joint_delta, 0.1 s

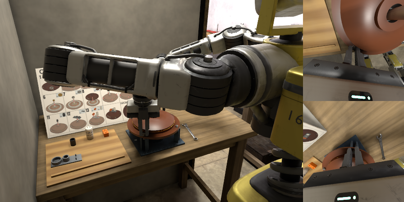R joints 93 -5 -118 56 -70 69 83, 511 39 91, 0 0 -100, -44 -90 0, 10. L joints 97 49 -117 117 -96 69 43, 375 193 90, 0 0 -100, -44 -90 0, 10. Torso joints 434. Base. Camera -253 493 542, 80 -42 -42, -47 -88 -1

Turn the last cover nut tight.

R513501480514521485793497 L499502501496503502199497 B500500500
